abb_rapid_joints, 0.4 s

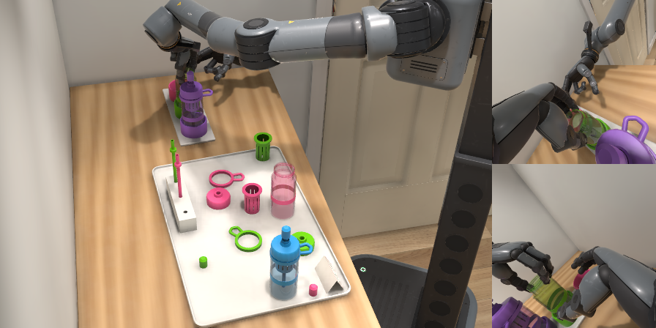R joints 17 26 -38 84 44 -5 68, 650 -39 99, 26 93 -26, 96 -27 0, 76, tips 17 0 124, 28 92 125, 6 93 125, -13 40 67. L joints 74 34 -75 59 116 -55 -58, 669 41 136, 2 0 -100, -9 100 -1, 40, tips 17 -14 123, 26 -71 125, 6 -70 124, -14 -43 57. Torso joints 771. Camera -85 1511 1183, 28 -72 -64, -93 -37 0
T_ROB_R: MoveAbsJ [17.3,26.3,-38.1,84.3,44.0,-4.6,68.3], vmax, fine, tool0;
T_ROB_R: g_MoveTo 75.9;
T_ROB_R: Set_thumb [16.6,0.2,123.8];
T_ROB_R: Set_index [27.7,92.5,124.8];
T_ROB_R: Set_middle [5.6,92.7,125.0];
T_ROB_R: Set_ring [-13.1,40.3,66.5];
T_ROB_L: MoveAbsJ [74.0,33.8,-75.3,59.2,115.9,-54.9,-58.2], vmax, fine, tool0;
T_ROB_L: g_MoveTo 39.7;
T_ROB_L: Set_thumb [16.8,-14.2,123.4];
T_ROB_L: Set_index [25.7,-71.0,124.5];
T_ROB_L: Set_middle [5.6,-69.9,124.4];
T_ROB_L: Set_ring [-13.6,-43.0,56.6];
Set_torso [771.0];

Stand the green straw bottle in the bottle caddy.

T_ROB_R: g_MoveTo 76.1;
T_ROB_R: Set_thumb [16.7,0.1,123.8];
T_ROB_R: Set_index [27.3,92.7,124.8];
T_ROB_R: Set_middle [5.6,92.9,125.0];
T_ROB_R: Set_ring [-13.2,40.4,66.3];
T_ROB_L: g_MoveTo 46.7;
T_ROB_L: Set_thumb [16.6,-9.8,123.5];
T_ROB_L: Set_index [25.9,-75.6,124.7];
T_ROB_L: Set_middle [5.6,-74.4,124.6];
T_ROB_L: Set_ring [-13.5,-41.5,56.6];
